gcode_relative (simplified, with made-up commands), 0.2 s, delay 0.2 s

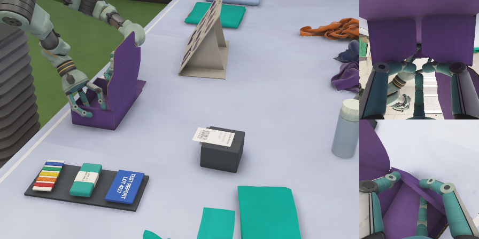R 543 -113 854, 61 -27 -75, -78 -6 -62, 49, tips 0 -50 147, 12 2 144, -24 27 151. L 540 78 883, -4 -92 -38, 88 15 -45, 14, tips 0 15 133, 13 -7 133, -13 -7 132. Base. Camera 1157 -1378 1656, -21 83 -51, 97 26 3

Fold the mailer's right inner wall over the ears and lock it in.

T1 G91 G1 X1.0 Y-0.1 Z-1.0 A0.0 B0.0 C0.0 S33.9
T1 M100 (thumb) 0.0 4.9 0.6
T1 M100 (index) 0.2 1.2 0.6
T1 M100 (middle) 10.1 -2.0 -3.0
T2 G91 G1 X0.0 Y0.0 Z0.0 A0.0 B0.0 C0.0 S20.3
